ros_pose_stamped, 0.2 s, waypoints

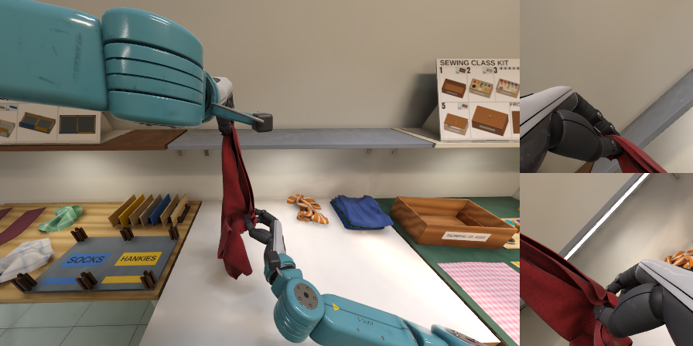R 517 38 1046, 56 83 0, 83 -56 -1, 0, tips 22 51 119, 21 74 126, 5 43 107. L 533 68 1286, 64 1 -77, -77 -1 -64, 0, tips 16 -42 125, 22 -53 126, 3 -46 125. Base. Head 0 28. Camera 169 0 1367, 89 0 -46, 0 -100 0
right_pose: {position: {x: 0.5172, y: 0.0384, z: 1.0461}, orientation: {x: -0.626, y: -0.329, z: -0.624, w: 0.333}}
right_gripper: {position: 0.0000}
right_thumb: {thumb_x: 0.0221, thumb_y: 0.0513, thumb_z: 0.1189}
right_index: {index_x: 0.0209, index_y: 0.0738, index_z: 0.1256}
right_middle: {middle_x: 0.0050, middle_y: 0.0426, middle_z: 0.1067}
left_pose: {position: {x: 0.5331, y: 0.0678, z: 1.2862}, orientation: {x: -0.668, y: 0.660, z: -0.241, w: 0.243}}
left_gripper: {position: 0.0000}
left_thumb: {thumb_x: 0.0162, thumb_y: -0.0425, thumb_z: 0.1249}
left_index: {index_x: 0.0219, index_y: -0.0528, index_z: 0.1263}
left_middle: {middle_x: 0.0034, middle_y: -0.0463, middle_z: 0.1251}
base: {forward: 0.0000, left: 0.0000, turn_left: 0.000}
head: {pan: -0.001, tilt: 0.480}

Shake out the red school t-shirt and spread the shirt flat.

right_thumb: {thumb_x: 0.0171, thumb_y: 0.0580, thumb_z: 0.1161}
right_index: {index_x: 0.0209, index_y: 0.0735, index_z: 0.1256}
right_middle: {middle_x: 0.0049, middle_y: 0.0361, middle_z: 0.1011}
left_pose: {position: {x: 0.5330, y: 0.0677, z: 1.2863}, orientation: {x: -0.668, y: 0.661, z: -0.240, w: 0.243}}
left_thumb: {thumb_x: 0.0185, thumb_y: -0.0743, thumb_z: 0.1088}
left_index: {index_x: 0.0188, index_y: -0.0300, index_z: 0.1152}
left_middle: {middle_x: 0.0047, middle_y: -0.0358, middle_z: 0.1191}
